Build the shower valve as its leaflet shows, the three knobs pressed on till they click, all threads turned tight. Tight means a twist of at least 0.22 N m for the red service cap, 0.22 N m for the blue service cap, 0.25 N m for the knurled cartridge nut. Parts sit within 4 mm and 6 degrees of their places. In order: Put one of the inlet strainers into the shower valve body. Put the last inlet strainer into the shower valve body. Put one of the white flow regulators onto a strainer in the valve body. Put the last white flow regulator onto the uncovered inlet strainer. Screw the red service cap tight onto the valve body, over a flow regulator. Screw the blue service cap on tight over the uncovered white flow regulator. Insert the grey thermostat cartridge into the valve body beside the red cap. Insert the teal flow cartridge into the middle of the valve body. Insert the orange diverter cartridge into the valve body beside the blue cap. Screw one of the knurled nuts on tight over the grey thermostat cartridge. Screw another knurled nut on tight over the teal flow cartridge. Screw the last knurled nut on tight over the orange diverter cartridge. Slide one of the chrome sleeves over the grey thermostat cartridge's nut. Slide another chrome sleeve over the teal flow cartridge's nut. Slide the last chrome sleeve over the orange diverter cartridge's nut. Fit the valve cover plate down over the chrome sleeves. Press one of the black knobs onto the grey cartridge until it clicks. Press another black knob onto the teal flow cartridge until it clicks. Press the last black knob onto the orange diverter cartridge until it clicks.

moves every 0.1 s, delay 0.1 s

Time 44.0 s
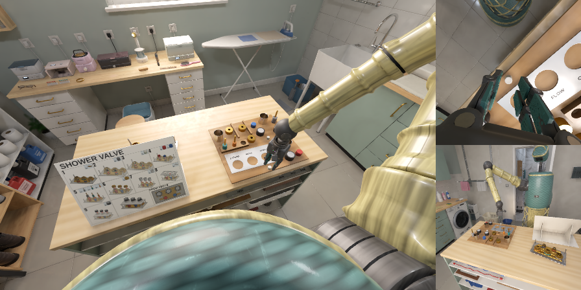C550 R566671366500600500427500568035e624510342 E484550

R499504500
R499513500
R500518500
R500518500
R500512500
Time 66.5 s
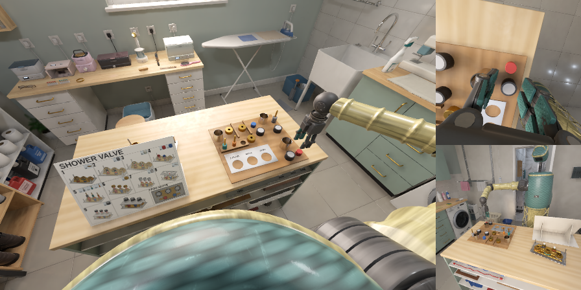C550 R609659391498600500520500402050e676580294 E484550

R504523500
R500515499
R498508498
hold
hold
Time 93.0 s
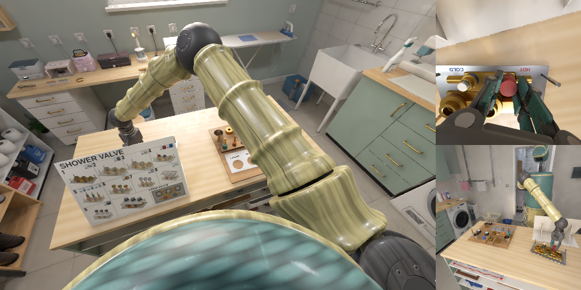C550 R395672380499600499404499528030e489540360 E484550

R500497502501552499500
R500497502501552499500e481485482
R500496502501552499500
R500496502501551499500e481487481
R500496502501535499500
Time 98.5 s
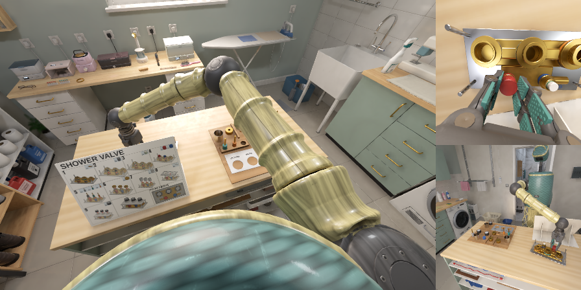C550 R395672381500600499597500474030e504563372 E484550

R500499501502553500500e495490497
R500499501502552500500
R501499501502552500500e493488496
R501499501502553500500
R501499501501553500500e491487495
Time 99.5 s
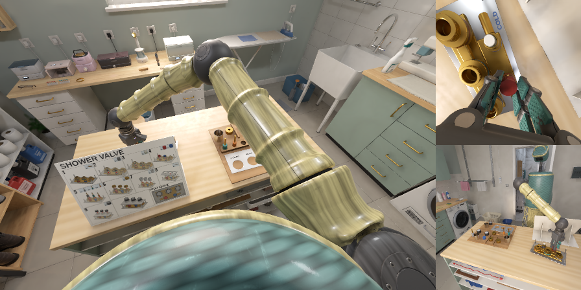C550 R395672381499600499441498420030e497551367 E484550

R501498501502553499500
R501498501502553499500e485482488
R500498501502553499500
R500498501502554499500e483483486
R500498501501555499500
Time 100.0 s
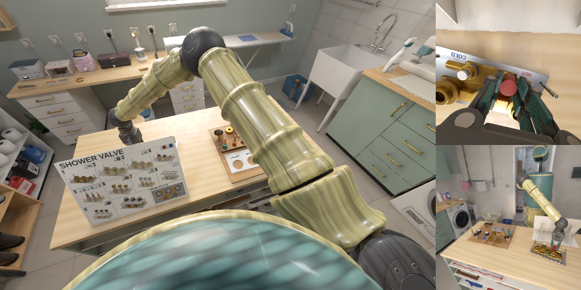C550 R395672380499600499400499501031e491543362 E484550

R500497501501556499500e483483485
R500497501501557499500
R501497502501557499500
R500497502501550500500e483486483
R500497502501532500500
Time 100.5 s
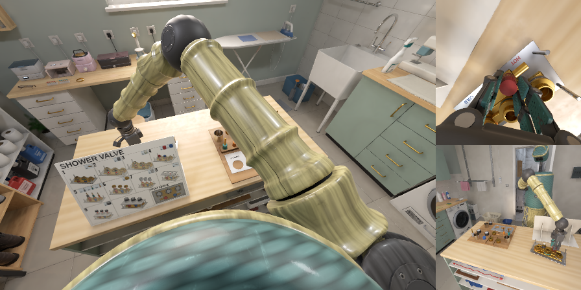C550 R395672380500600499445501583032e483535354 E484550

hold
R501498502501503500500
hold
hold
R500498502501502500513
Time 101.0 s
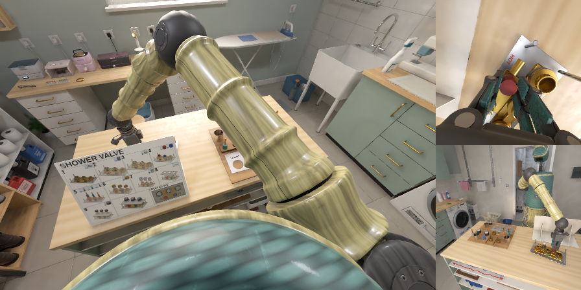C550 R395672380500600499460501592030e481533352 E484550

hold
hold
hold
hold
hold
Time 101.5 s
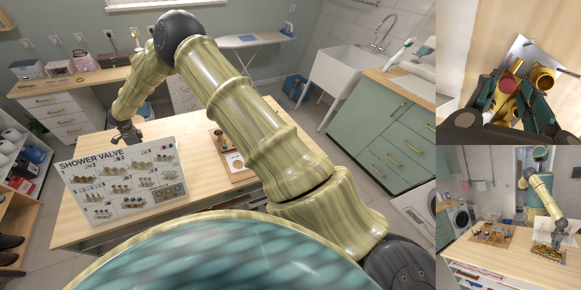C550 R395671381500600500462500592043e480533351 E484550

hold
R502489500500499500500
R506479501500497500500
R518473507500490500500e522480507
R532475512499483500507e536481515
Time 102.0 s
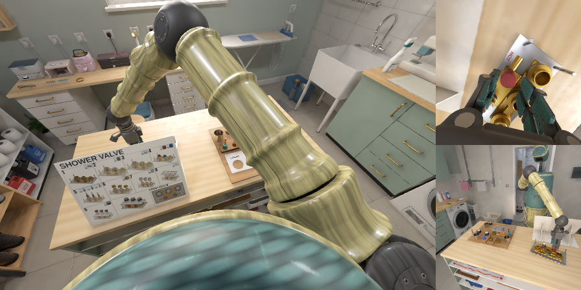C550 R397666381500600500458500591043e482529351 E484550

R547481519499476500500e549483521
R559489522499470499500e556488524
R563494524499468499500e561493525
R563497524499467500500e562498524
R563500524499467500500e563502521
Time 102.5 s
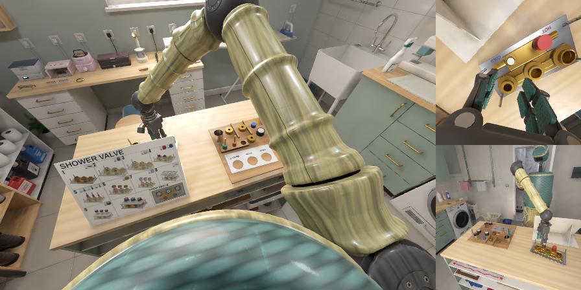C550 R425659393500600500419500559050e507521362 E484550

R564501524499466499500e563504518
R564501524500466499500e563506515
R564500524500467499500e564508512
R563500524499467499500e563509508
R563500524499467499500e562510505
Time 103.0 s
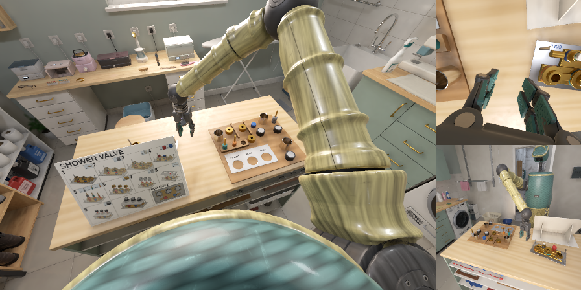C550 R459659407500600500400500501050e542523372 E484550

R563500524499467500500e561511502
R563500524500466500500e560512499
R562500524500466500500e558512496
R562500523500467499500e555514494
R563500524500467499500e553515492
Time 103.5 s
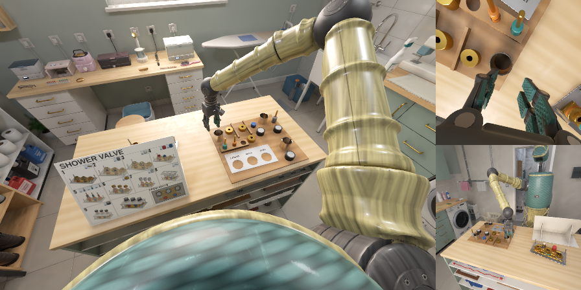C550 R492658421499600500419499442050e575529373 E484550

R563500524499466500500e551516490
R563500524499466500500e548517489
R562500524500467499500e543516488
R562501524500467499500e540516487
R560501523500468500500e536516487
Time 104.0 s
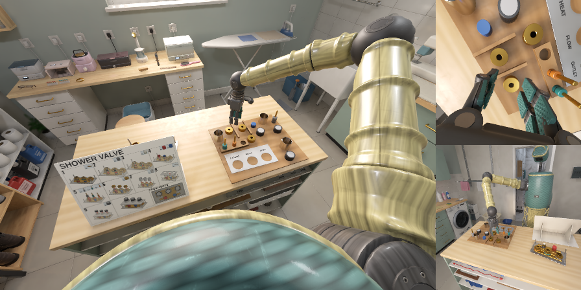C550 R526659435500600500468500405050e602538367 E484550

R555504521500470500500e531516488
R548507518500474500500
R538512514500479500500
R527516511501484500500
R515516506501491499500
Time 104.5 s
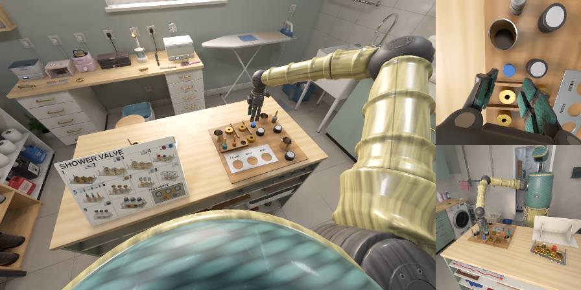C550 R552663445499600499516499401050e617547362 E484550

R506513502
R501507501
R499502500
R499499499500499500500
R499499499
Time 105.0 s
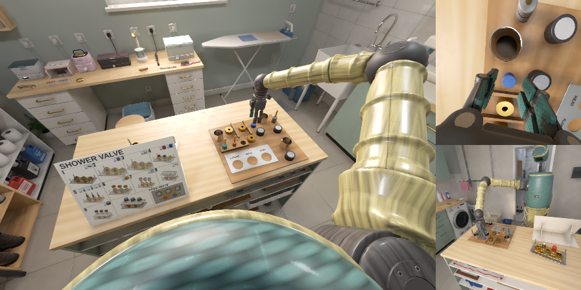C550 R555668447500600500521500402050e618550363 E484550

hold
hold
hold
hold
R499499499
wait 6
R498512498e500507501
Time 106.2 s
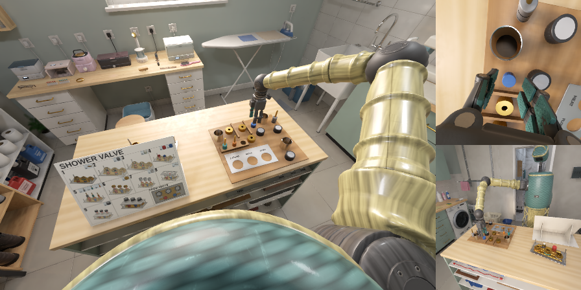C550 R555668447500600500521500402050e618550363 E484550

R497524497e498515504
R497528497e495513505
R498521499e495508504
R499511499e498506502
hold
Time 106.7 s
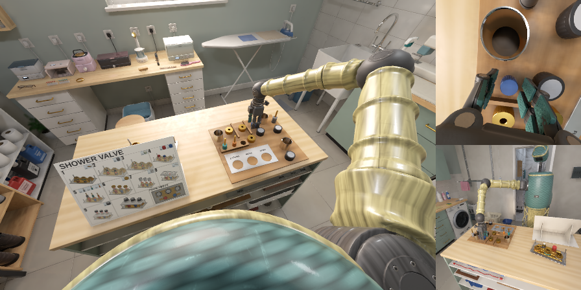C550 R554679446500600499521499402050e615555365 E484550

hold
R500500500501500500473
hold
hold
hold
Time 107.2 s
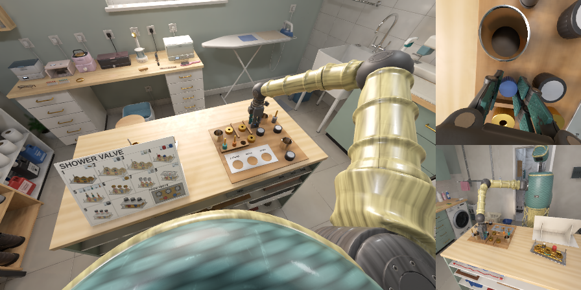C550 R554679446500600500521500402031e616556365 E484550

hold
hold
R499489499500500500490
R496478498500499500500
R488468495500495500500
R478465490499490500500
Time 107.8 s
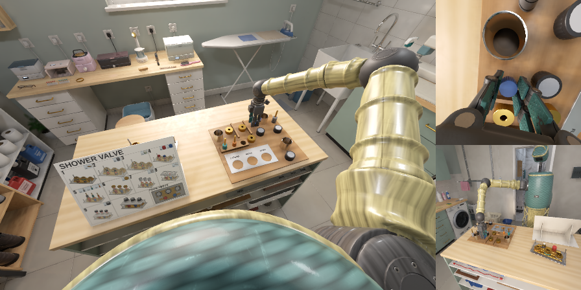C550 R554675445500600501522501402030e617553364 E484550

R463469484499483500500e494484500
R451478479499477499500e487489505
R443487475500473499500e480492509
R439493474499471500500e476494511
R439497474499470501500e472496513
